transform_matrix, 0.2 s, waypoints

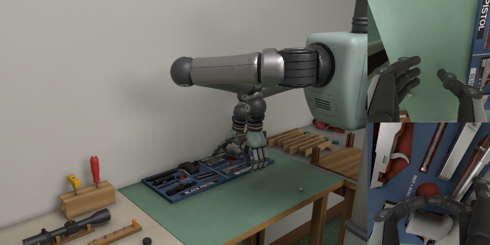R 618 60 25, 13 10 -99, 76 63 17, 0, tips 0 -11 129, 23 82 143, 0 5 130, -23 86 142. L 317 176 135, 0 0 -100, 100 1 0, 29, tips 0 24 145, 23 -23 146, 0 -23 147, -23 -23 147. Base. Camera -702 999 739, 84 -44 -32, -46 -89 0
right matrix: -0.637 0.760 0.130 0.618 0.771 0.628 0.102 0.060 -0.004 0.165 -0.986 0.025; gripper: 0.000; thumb: 0.000 -0.011 0.129; index: 0.023 0.082 0.143; middle: 0.000 0.005 0.130; ring: -0.023 0.086 0.142
left matrix: -0.005 1.000 -0.002 0.317 1.000 0.005 -0.005 0.176 -0.005 -0.002 -1.000 0.135; gripper: 0.029; thumb: 0.000 0.024 0.145; index: 0.023 -0.023 0.146; middle: 0.000 -0.023 0.147; ring: -0.023 -0.023 0.147
base: 0.000 0.000 0.000

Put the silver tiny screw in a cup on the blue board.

right matrix: -0.637 0.760 0.130 0.618 0.771 0.628 0.102 0.059 -0.004 0.165 -0.986 0.026; thumb: 0.000 -0.008 0.127; middle: 0.000 0.002 0.128
left matrix: -0.005 1.000 -0.002 0.317 1.000 0.005 -0.002 0.176 -0.002 -0.002 -1.000 0.135; gripper: 0.030; thumb: 0.000 0.025 0.145
